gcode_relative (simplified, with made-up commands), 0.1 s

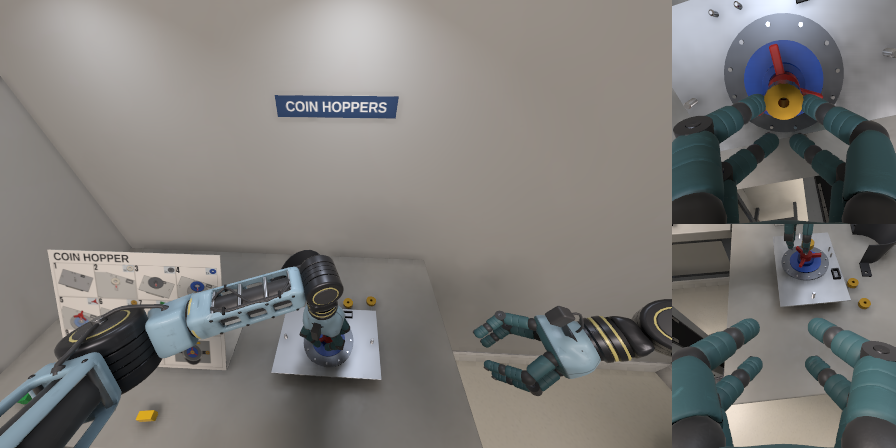R 286 -302 227, 20 76 -62, 97 -26 0, 38, tips 19 -27 131, 19 27 131, -19 27 131, -19 -27 131. L 402 -14 110, 2 -1 -100, -41 -91 0, 25, tips 19 20 131, 19 -21 131, -19 -12 129, -19 13 129. Base. Camera 138 -11 665, 77 -8 -63, -11 -99 0

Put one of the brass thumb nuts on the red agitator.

T2 G91 G1 X0.0 Y0.2 Z-2.9 A0.2 B0.1 C0.0 S9.5
